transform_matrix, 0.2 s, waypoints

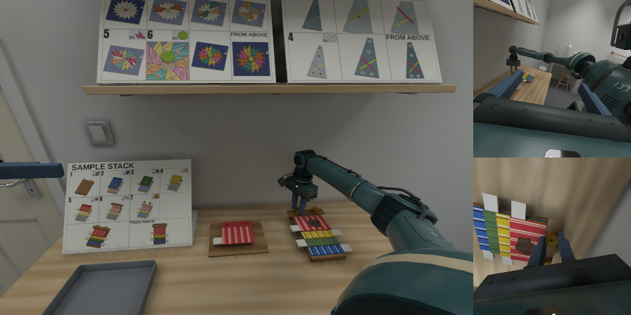R 455 -575 70, -1 1 -100, 100 -5 -1, 24. L 397 61 414, -39 -92 -7, -92 39 3, 110. Base. Camera 106 -52 535, 76 -51 -39, -56 -83 0
right matrix: 0.055 0.998 -0.014 0.455 0.998 -0.055 0.006 -0.575 0.005 -0.014 -1.000 0.070; gripper: 0.024
left matrix: -0.001 -0.920 -0.392 0.397 -0.075 0.391 -0.918 0.061 0.997 0.028 -0.069 0.414; gripper: 0.110
base: 0.000 0.000 0.000

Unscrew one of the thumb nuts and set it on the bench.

right matrix: -0.163 0.987 -0.011 0.454 0.987 0.163 0.010 -0.576 0.012 -0.009 -1.000 0.071; gripper: 0.020
